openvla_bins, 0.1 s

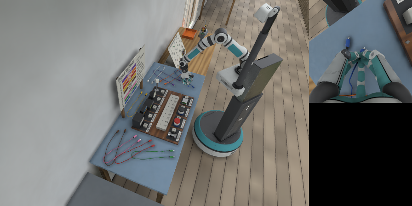R 343 -197 1969, 28 77 58, -92 4 40, 6, tips 0 -11 145, 9 -3 145, 5 8 144, -5 11 146, -10 -5 146. Base. Camera 2196, 4 -65 -76

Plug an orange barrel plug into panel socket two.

128 126 128 152 130 130 0 128 128 128 128 128 128 128 128 128 128 128 128 128 128 128 128 128 128
